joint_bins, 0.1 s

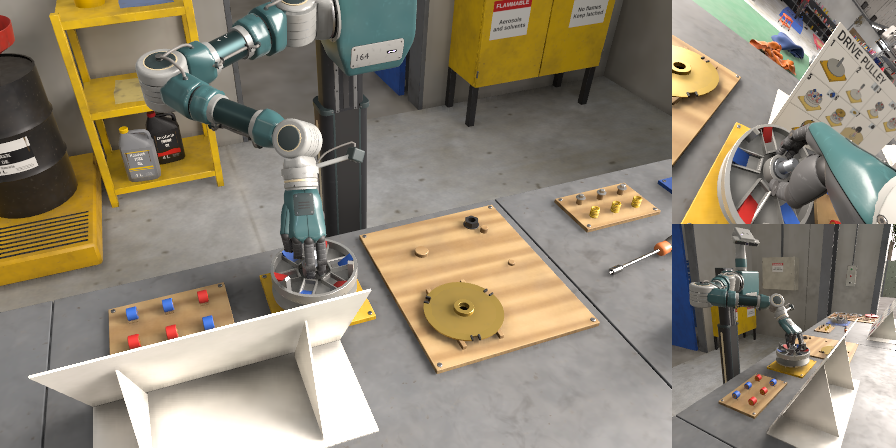R joints 76 69 -86 108 -131 65 -116, 561 -311 954, -1 -2 -100, 97 -26 0, 34, tips 15 22 124, 24 70 126, 6 72 126, -10 42 56, -22 42 51. Torso joints 723. Base. Camera 1333 -543 1670, -74 27 -62, 36 93 -3

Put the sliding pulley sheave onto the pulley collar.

128 128 128 127 128 128 128 93 128 128 128 128 129 128 128 129 128 128 128 128 128 128 128 128 128 128 128
